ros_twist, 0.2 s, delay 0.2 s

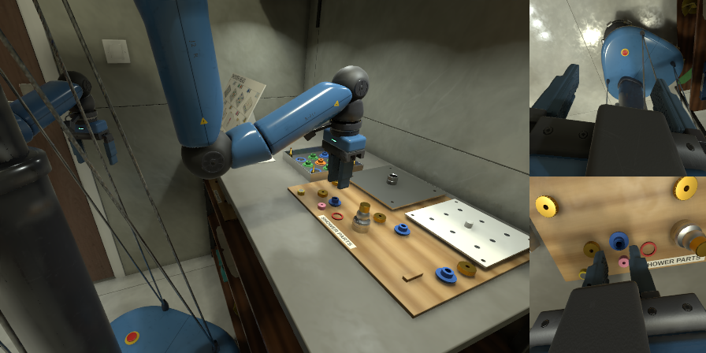R 300 -475 81, 3 -3 -100, -75 -67 0, 30. L 242 260 46, 0 0 -100, 25 -97 0, 94. Base. Camera -293 -485 377, 84 29 -46, 33 -94 1

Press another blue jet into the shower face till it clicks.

right_twist: {linear: {x: 0.000, y: 0.000, z: -0.023}, angular: {x: 0.00, y: 0.00, z: 0.00}}
right_gripper: {position: 0.030}
left_twist: {linear: {x: 0.000, y: 0.000, z: 0.000}, angular: {x: 0.00, y: 0.00, z: 0.00}}
left_gripper: {position: 0.094}
cmd_vel: {linear: {x: 0.000, y: 0.000}, angular: {z: 0.00}}
